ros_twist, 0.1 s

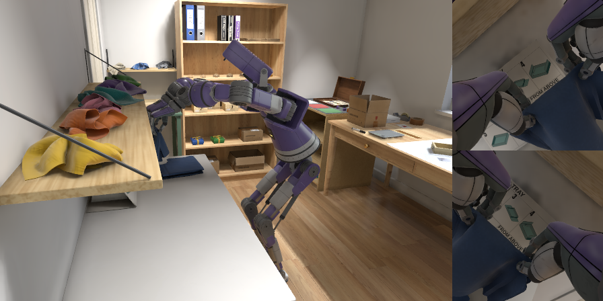R 677 -67 1026, 21 1 -98, 95 23 21, 0, tips 24 44 122, 24 60 127, 5 55 125, -12 49 121. L 671 60 1028, 21 1 -98, -97 11 -21, 3, tips 15 -40 123, 20 -59 125, 4 -56 127, -13 -52 123. Base. Camera 846 1540 1460, -31 -89 -33, -94 33 2

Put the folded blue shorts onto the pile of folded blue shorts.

right_twist: {linear: {x: -0.077, y: 0.003, z: -0.076}, angular: {x: 0.00, y: -0.20, z: 0.02}}
right_gripper: {position: 0.000}
right_thumb: {thumb_x: 0.000, thumb_y: 0.000, thumb_z: 0.000}
right_index: {index_x: 0.000, index_y: 0.000, index_z: 0.000}
right_middle: {middle_x: 0.000, middle_y: 0.000, middle_z: 0.000}
right_ring: {ring_x: 0.000, ring_y: 0.000, ring_z: 0.000}
left_twist: {linear: {x: -0.070, y: 0.000, z: -0.075}, angular: {x: 0.01, y: -0.32, z: -0.01}}
left_gripper: {position: 0.000}
left_thumb: {thumb_x: 0.000, thumb_y: 0.000, thumb_z: 0.000}
left_index: {index_x: 0.000, index_y: 0.000, index_z: 0.000}
left_middle: {middle_x: 0.000, middle_y: 0.000, middle_z: 0.000}
left_ring: {ring_x: 0.000, ring_y: 0.000, ring_z: 0.000}
cmd_vel: {linear: {x: 0.000, y: 0.000}, angular: {z: 0.00}}
